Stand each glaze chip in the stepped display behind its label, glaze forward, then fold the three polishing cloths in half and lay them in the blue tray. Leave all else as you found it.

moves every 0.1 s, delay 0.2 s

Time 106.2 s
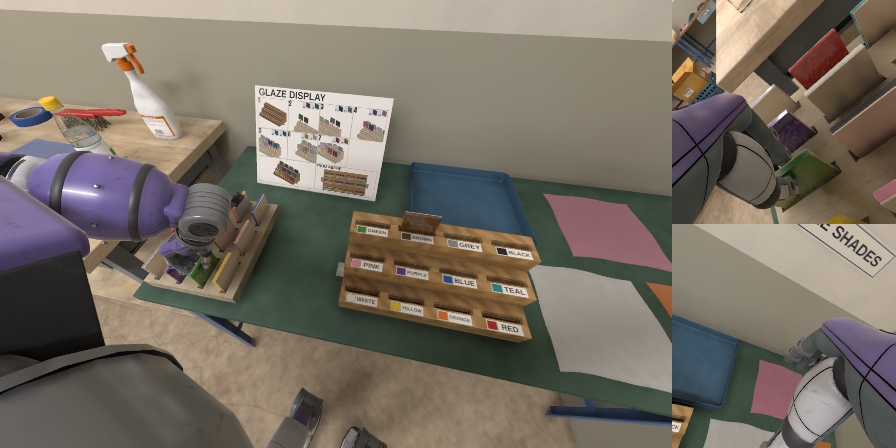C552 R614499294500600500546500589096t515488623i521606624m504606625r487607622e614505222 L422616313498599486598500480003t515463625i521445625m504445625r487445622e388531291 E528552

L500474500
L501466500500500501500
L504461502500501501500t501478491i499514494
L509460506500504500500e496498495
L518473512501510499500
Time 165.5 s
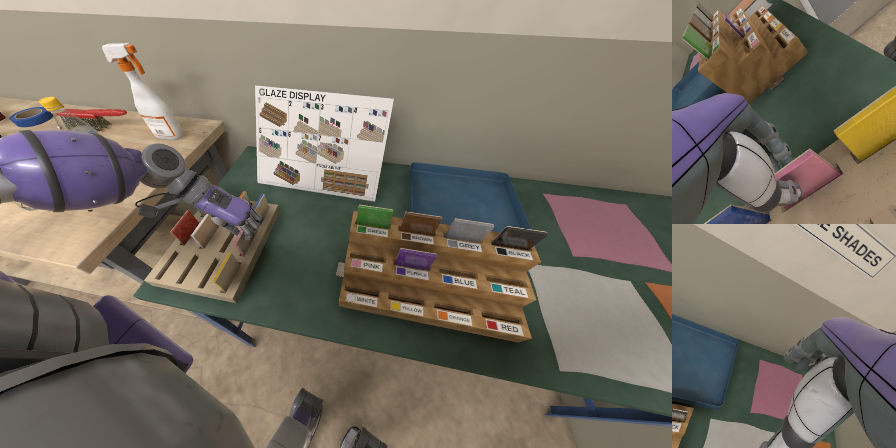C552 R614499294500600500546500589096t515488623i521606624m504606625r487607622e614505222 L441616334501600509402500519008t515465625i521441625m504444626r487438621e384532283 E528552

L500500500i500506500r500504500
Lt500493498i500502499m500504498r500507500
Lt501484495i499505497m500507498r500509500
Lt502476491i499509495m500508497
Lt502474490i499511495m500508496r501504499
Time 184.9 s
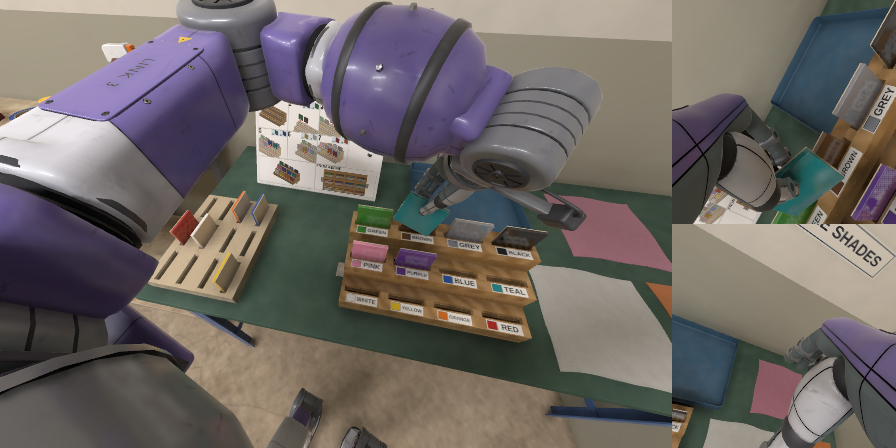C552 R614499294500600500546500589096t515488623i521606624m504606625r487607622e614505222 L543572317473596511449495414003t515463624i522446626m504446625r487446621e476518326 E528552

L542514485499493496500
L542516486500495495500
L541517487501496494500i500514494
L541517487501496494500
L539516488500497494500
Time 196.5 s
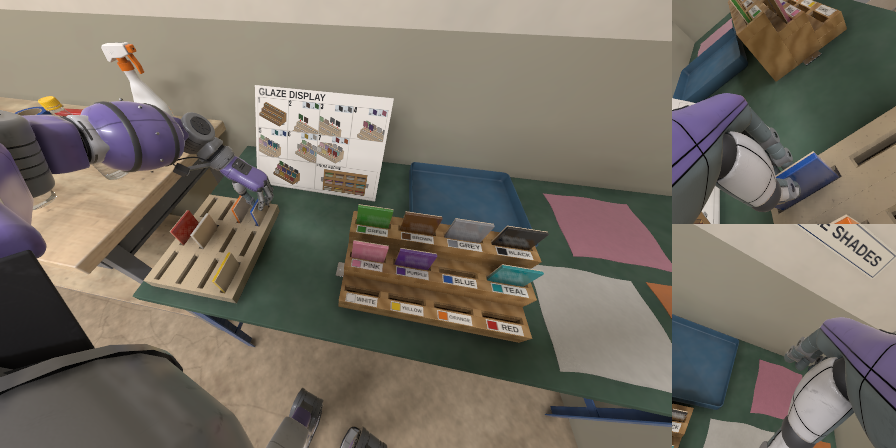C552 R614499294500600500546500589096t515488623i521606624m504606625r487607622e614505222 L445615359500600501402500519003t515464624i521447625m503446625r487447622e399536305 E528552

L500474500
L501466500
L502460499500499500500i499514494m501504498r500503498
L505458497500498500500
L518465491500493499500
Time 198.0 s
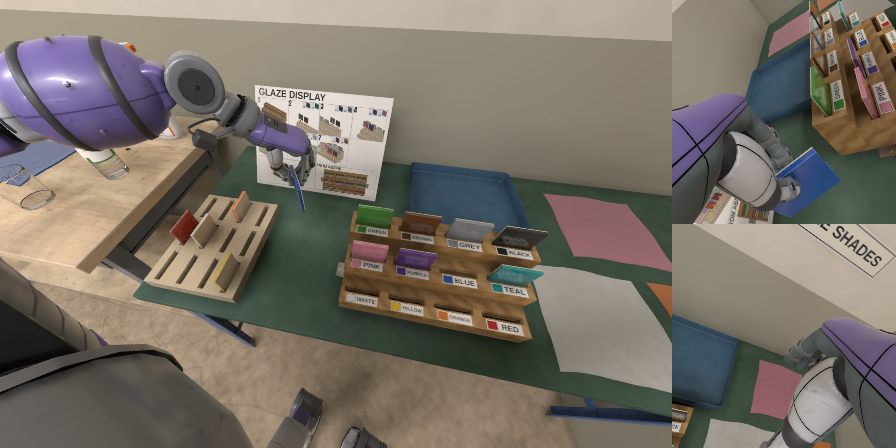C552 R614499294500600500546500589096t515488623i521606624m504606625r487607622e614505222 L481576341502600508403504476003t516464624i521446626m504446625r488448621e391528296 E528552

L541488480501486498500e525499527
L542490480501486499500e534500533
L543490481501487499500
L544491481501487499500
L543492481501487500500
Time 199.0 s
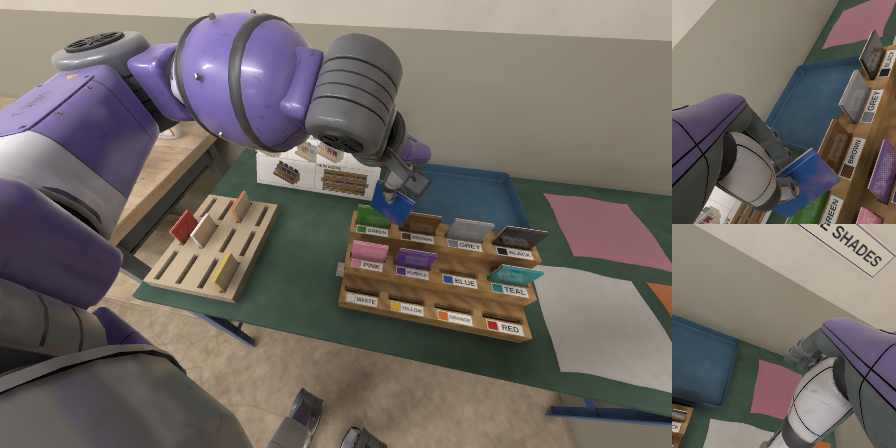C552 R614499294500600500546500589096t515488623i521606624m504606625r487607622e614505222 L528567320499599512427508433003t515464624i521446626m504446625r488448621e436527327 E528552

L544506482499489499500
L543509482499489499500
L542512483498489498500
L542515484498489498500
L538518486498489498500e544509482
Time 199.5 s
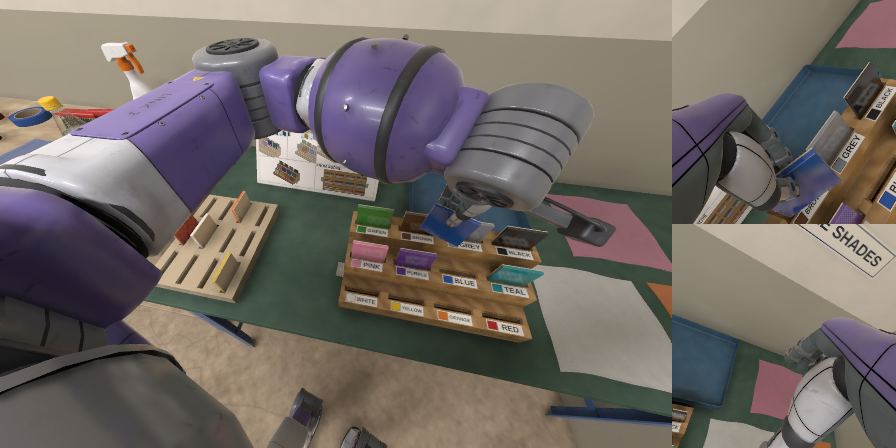C552 R614499294500600500546500589096t515488623i521606624m504606625r487607622e614505222 L552571310498600509444507418003t515464624i521446626m504446625r488448621e472528327 E528552

L526525492497488498500
L513532499497488498500
L504533503497490498500
L502527503497492498500
L501521502
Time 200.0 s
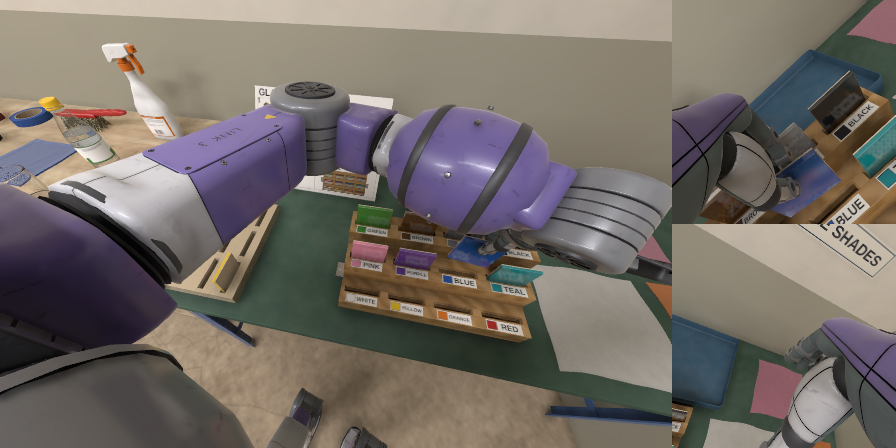C552 R614499294500600500546500589096t515488623i521606624m504606625r487607622e614505222 L567585306500600504463503407003t515464624i521446626m504446625r488448621e492537320 E528552

L500515501500498499500
L500509500
L500503500500500500500
L500500500
Le501496501
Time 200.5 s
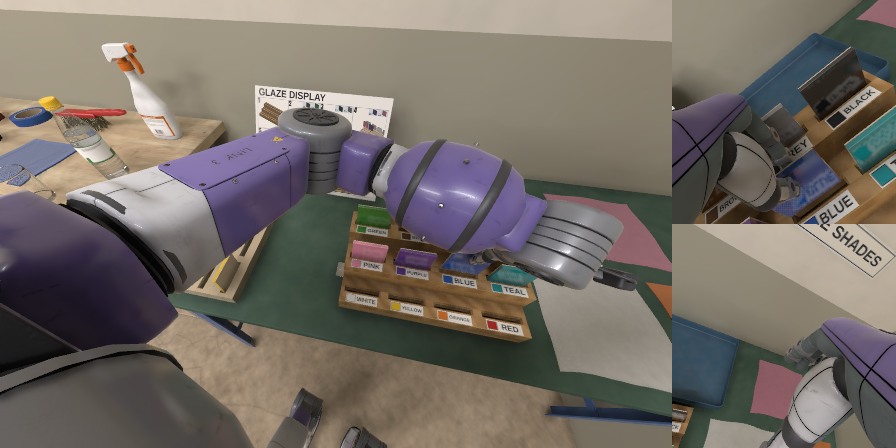C552 R614499294500600500546500589096t515488623i521606624m504606625r487607622e614505222 L567594306501600502470502405003t515464624i521446626m504446625r488448621e492544318 E528552

hold
hold
hold
L500501500
L500502500500499500500t498479492m500504498
L500502500500499499500
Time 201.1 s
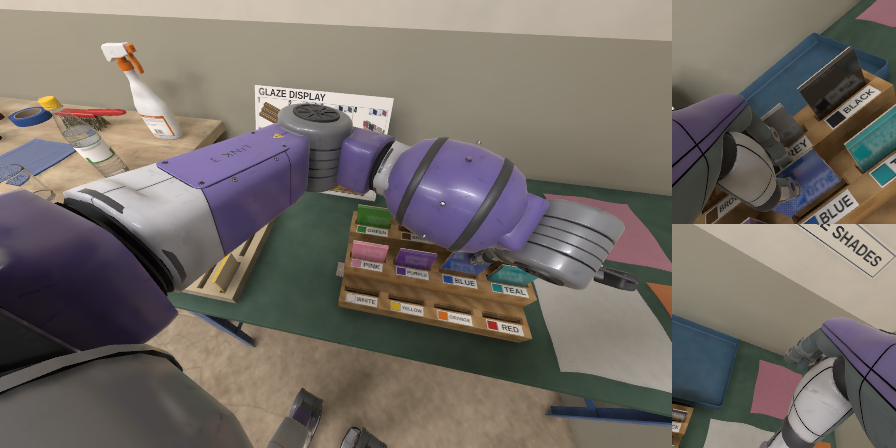C552 R614499294500600500546500589096t515488623i521606624m504606625r487607622e614505222 L567594306501600502469502405003t515464624i521446626m504446625r488448621e492543318 E528552

L501503500500499499500
L500504500
L500505499
L500505500
L500505500
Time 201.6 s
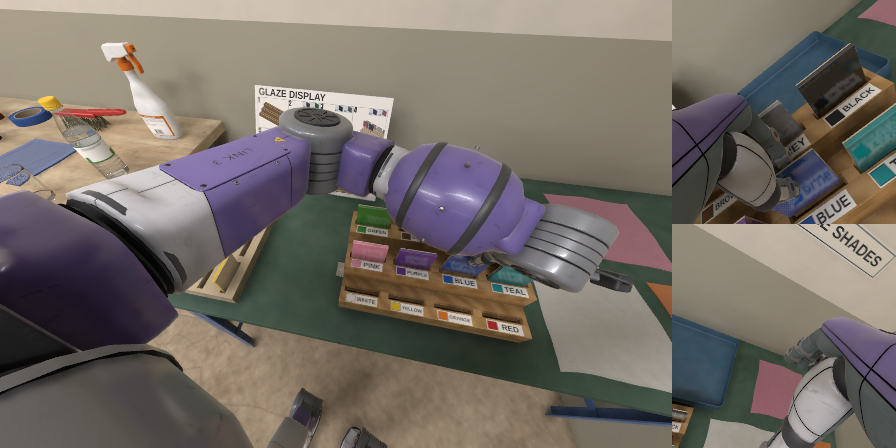C552 R614499294500600500546500589096t515488623i521606624m504606625r487607622e614505222 L567595306502600502471502404003t515464624i521446626m504446625r488448621e492544318 E528552

L500505500
L500505500
L500505500
L500505500
L500505500
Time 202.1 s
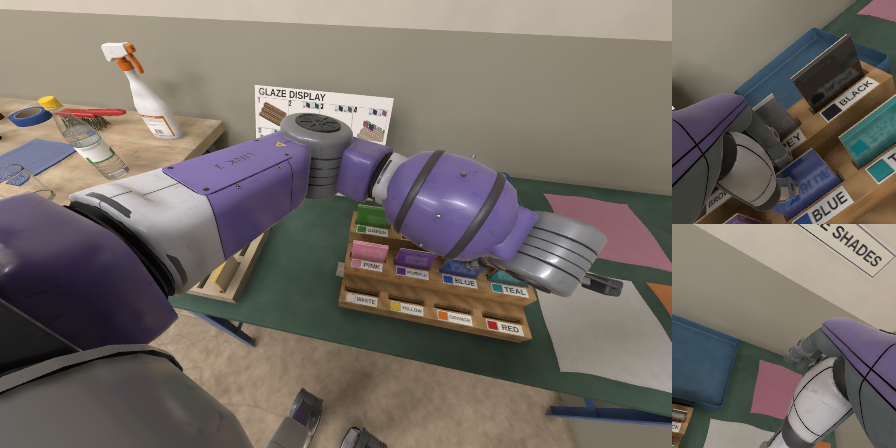C552 R614499294500600500546500589096t515488623i521606624m504606625r487607622e614505222 L567598306502600502471502404003t515464624i521446626m504446625r488448621e492546317 E528552

L500504500
L500504500
L500505500
hold
hold
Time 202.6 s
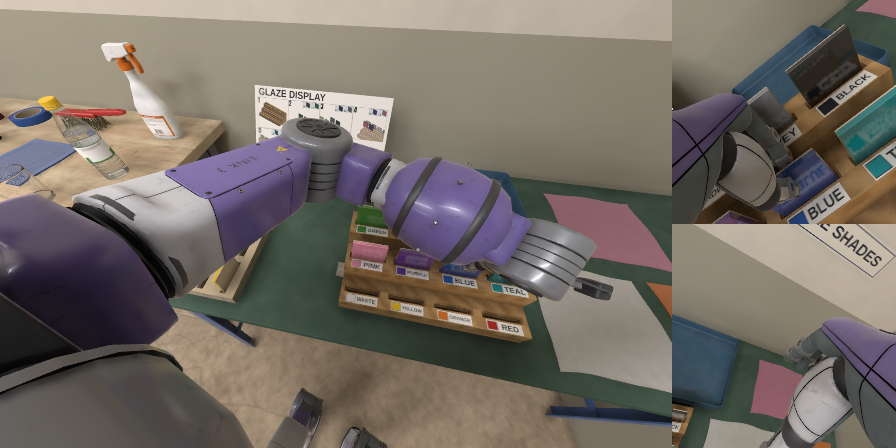C552 R614499294500600500546500589096t515488623i521606624m504606625r487607622e614505222 L567601306502600502471502404003t515464624i521446626m504446625r488448621e492547317 E528552

hold
L500502499t499489497i500507498m500502499r500501499
L499501497t501500500i500501500m500501500r500501500
L499501496t500501500i500499500m500499500r500499500
L500501497t500501500i500498500m500498500r500498500
L500500498t499501500m500497500r500497500
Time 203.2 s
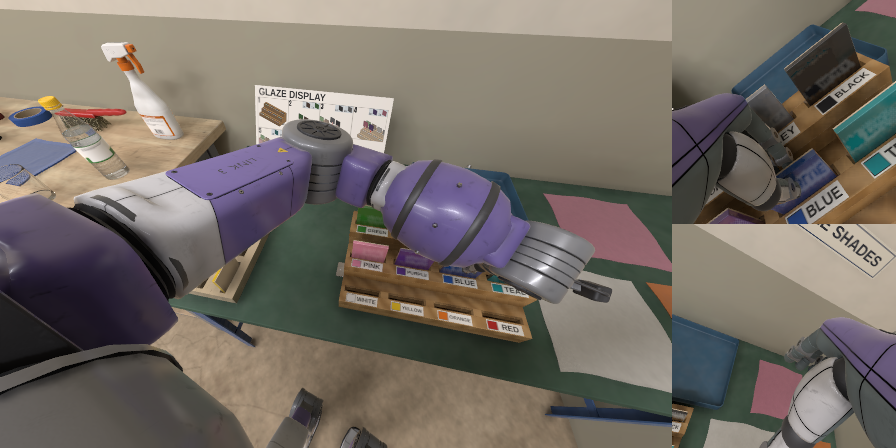C552 R614499294500600500546500589096t515488623i521606624m504606625r487607622e614505222 L567601305502600502471502404005t516465625i521445626m503446626r488448621e492547317 E528552

Lt499502500i500497500m500497500r500497500
Lt500505500i499493499m500493500r500492500
L500499500t500503500
Lt500501500i500497500m500496500
hold
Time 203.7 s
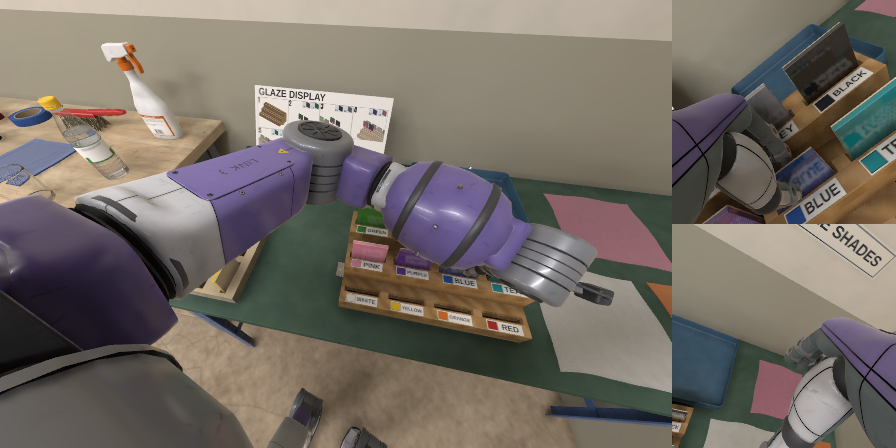C552 R614499294500600500546500589096t515488623i521606624m504606625r487607622e614505222 L567601305502600502471502404014t515469625i521439626m503440625r488441621e493548317 E528552

L500499500i500501500m501499500
L500493500
L500485500e501490502
L499477500e500485504
L495471501e497484505
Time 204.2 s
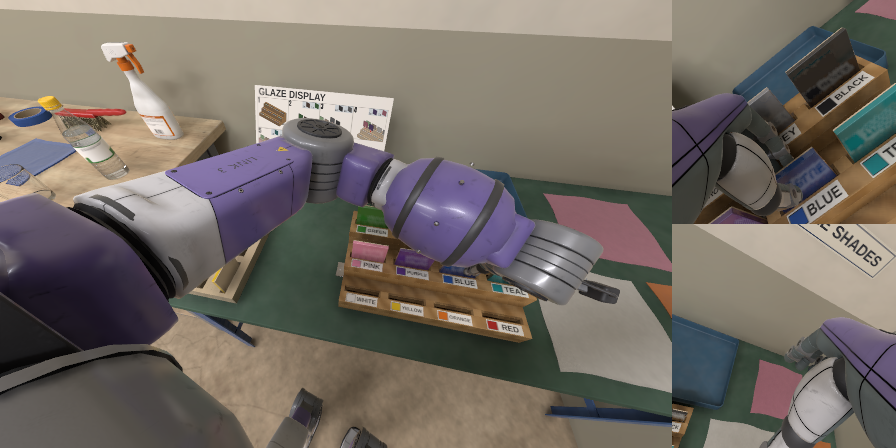C552 R614499294500600500546500589096t515488623i521606624m504606625r487607622e614505222 L567599305502600502471502404016t515469625i521438626m504438625r488438621e493547317 E528552

L481474503500503502500e485486511
L466481505500505503500t500502500i500498500m500498500r500497500e472488516
L459485506500506503500t500507500i500492500m500493500r500492500e466482517
L457486506500506504500t500508500m500492500r500492500e463475517
L456488506500506505500e461480514
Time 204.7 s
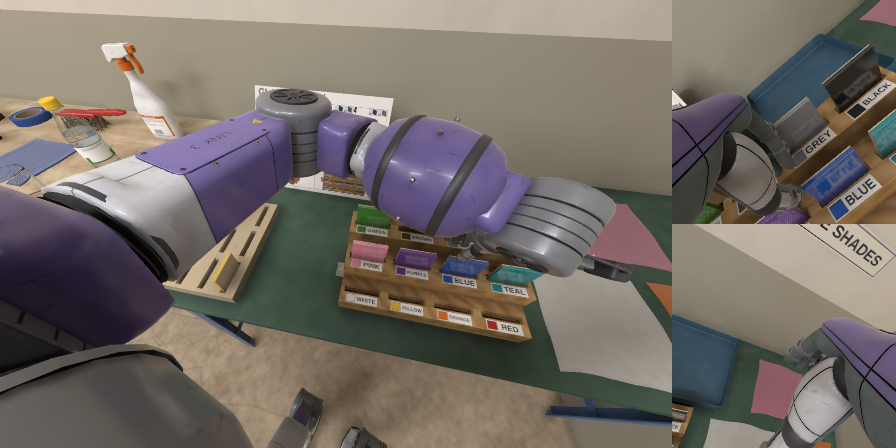C552 R614499294500600500546500589096t515488623i521606624m504606625r487607622e614505222 L556586306500600502466502406018t515470625i521437625m504436625r488436621e486540322 E528552

L456489508500508505500e456487511
L458491515500511504500e448489509
L459494521500514504500e441491505
L460495523500515504500
L462495524501516503500
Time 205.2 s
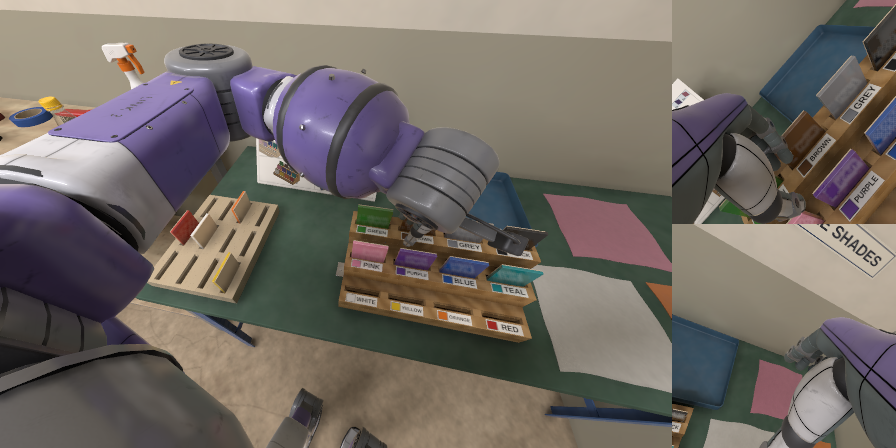C552 R614499294500600500546500589096t515488623i521606624m504606625r487607622e614505222 L532580312493600503450499413032t515477625i521430626m504429625r488429621e462530329 E528552

L462498523501516503500
L461499522501516503500
L460501520501516503500
L461503518501516502500
L461505517501517501500
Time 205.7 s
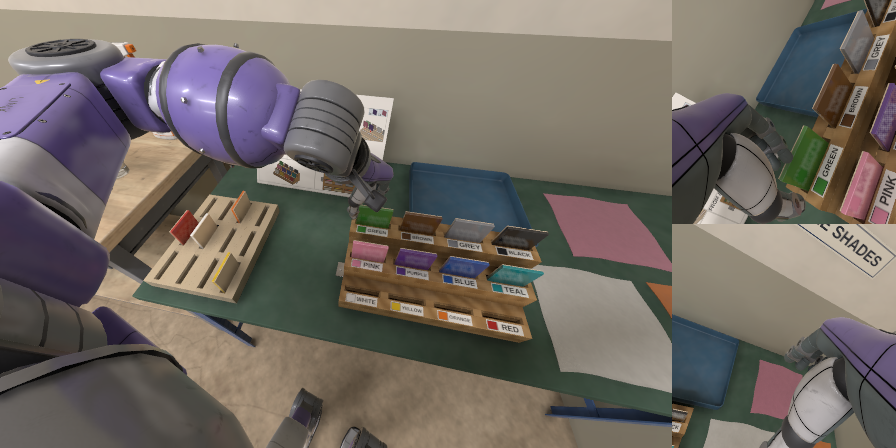C552 R614499294500600500546500589096t515488623i521606624m504606625r487607622e614505222 L511579325489599508426497432032t515477625i521430626m504429625r488429621e427528324 E528552

L459505516501517501500
L457507514502516502500
L456509511502515501500
L457510508501514500500
L456511507501513500500
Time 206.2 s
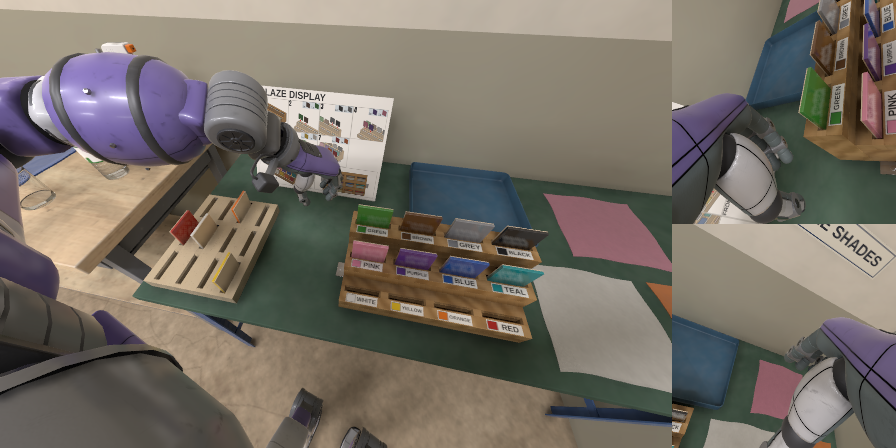C552 R614499294500600500546500589096t515488623i521606624m504606625r487607622e614505222 L488582333490599514409497458032t515477625i521430626m504429625r488429621e399528305 E528552

L455511507501513501500
L455512506501513501500
L455512505500512500500
L455513503500511500500e488500473
L455513503500511500500e491503477
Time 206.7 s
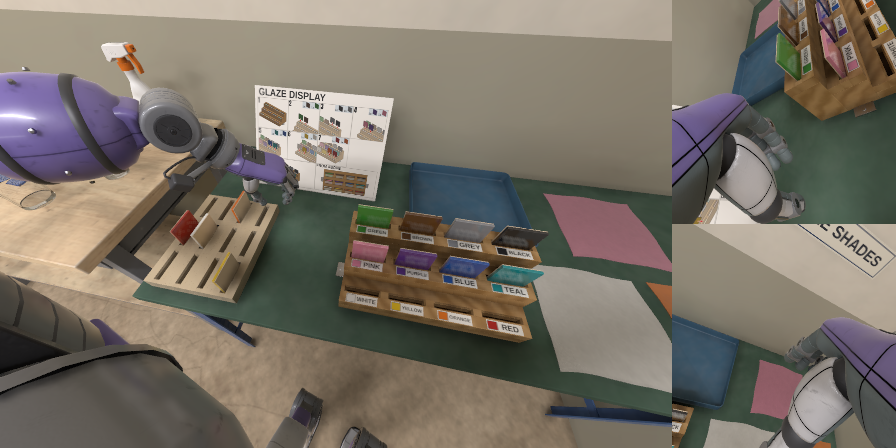C552 R614499294500600500546500589096t515488623i521606624m504606625r487607622e614505222 L464588337494598517402498481032t515477625i521430626m504429625r488429621e385527285 E528552

L454513503499511500500
L454513502499510500500
L455513502499510500500
L456513502499510500500
L456513502498509500500
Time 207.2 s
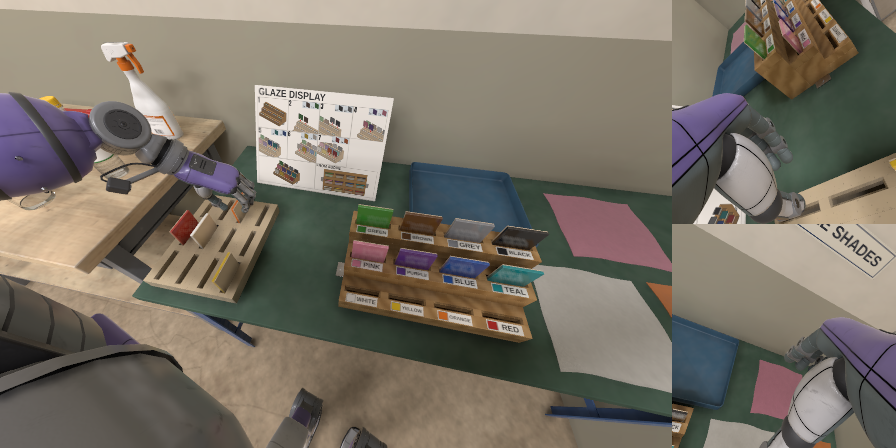C552 R614499294500600500546500589096t515488623i521606624m504606625r487607622e614505222 L439595338499599517400499500032t515477625i521430626m504429625r488429621e380527273 E528552

L457513502498508500500
L458514502499508500500
L469519502499506500500
L481524501499504501500
L491526501
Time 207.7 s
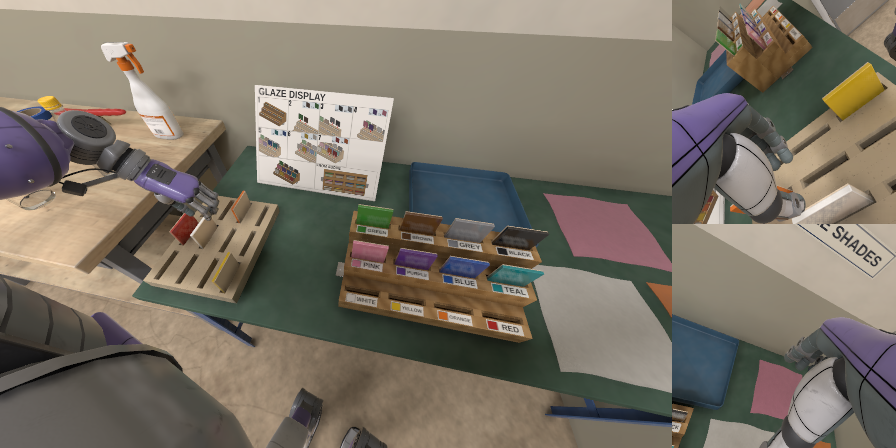C552 R614499294500600500546500589096t515488623i521606624m504606625r487607622e614505222 L415602339503599514401501516032t515477625i521430626m504429625r488429621e380528273 E528552

L498523500
L500518500
L500512500
L500506500
hold
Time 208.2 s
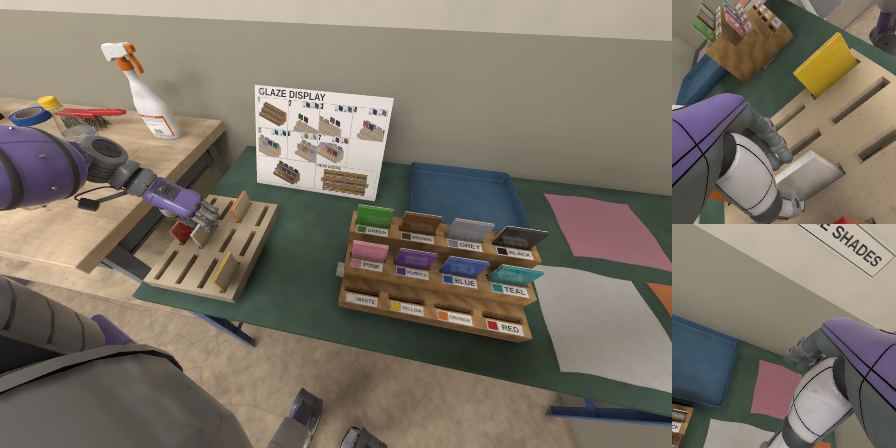C552 R614499294500600500546500589096t515488623i521606624m504606625r487607622e614505222 L412614340503599513402500519032t515477625i521430626m504429625r488429621e382529279 E528552

hold
Lt500495500i500503500m500503500r500502500
Lt500493500i500505500m500505500r500505500
Lt500493500i500505500
Lt500494500i500506500m500505500r500504500
Lt500494500i500506500m500505500r500504500
